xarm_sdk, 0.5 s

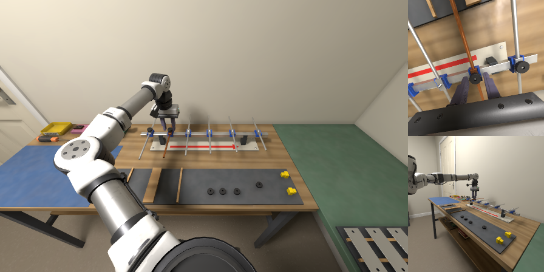R 818 170 915, 0 -1 -100, 5 100 -1, 33. Base. Head 0 42. Camera 254 0 1368, 74 0 -67, 0 -100 0
arm.set_servo_cartesian([817.6, 170.1, 915.3, -179.6, 0.0, 177.4])
arm.set_gripper_position(257)
base.move(0.0, 0.0, 0.0)
head.move(0.1, 41.9)

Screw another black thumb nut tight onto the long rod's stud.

arm.set_servo_cartesian([730.7, 109.1, 942.7, -179.5, -0.4, 209.7])
arm.set_gripper_position(296)
